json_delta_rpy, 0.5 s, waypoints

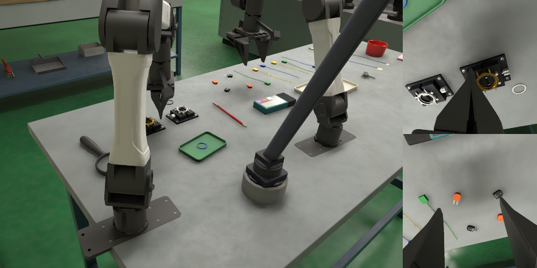R 397 -297 127, 3 1 -100, 1 100 1, 75. L 310 104 70, 4 -3 -100, 45 89 0, 0. Camera -376 447 518, 68 -48 -55, -55 -84 5

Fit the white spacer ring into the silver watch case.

{"right": {"position": {"x": 0.0, "y": 0.1, "z": 0.0}}, "left": {"position": {"x": 95.6, "y": 71.0, "z": -4.6}, "rotation": {"roll": 0.6, "pitch": 1.7, "yaw": 5.6}}}
